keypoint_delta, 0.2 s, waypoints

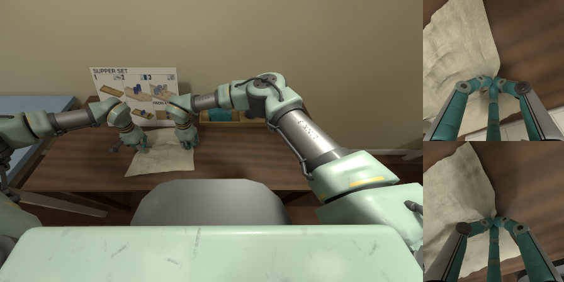R -103 575 369, 3 100 0, 57 -1 -82, 2, tips 0 -9 147, 8 4 147, -7 6 147. L -331 576 352, -3 100 0, -100 -3 -8, 3, tips 0 7 146, 8 -6 146, -10 -5 145. Base. Head 0 55. Camera 595, 0 83 56, 100 0 0

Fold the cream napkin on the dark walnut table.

R499478499496499506503499495t500516491i478488485m518488487 L502478499504500501496499500t500485492i483511489m516509490 B500500500
